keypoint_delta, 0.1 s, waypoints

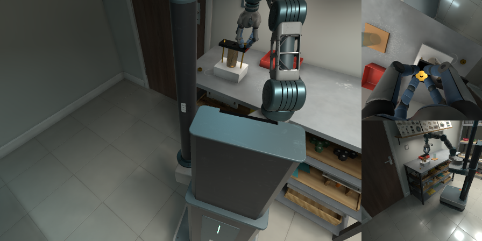R 303 498 995, 0 100 0, -54 0 84, 21, tips 0 -20 156, 19 0 157, 0 20 157, -20 0 157. Base. Camera 1564, -4 73 69, 100 5 0

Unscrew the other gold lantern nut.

R500500500502499522498499478t500514493i476500486m500477486r524500486
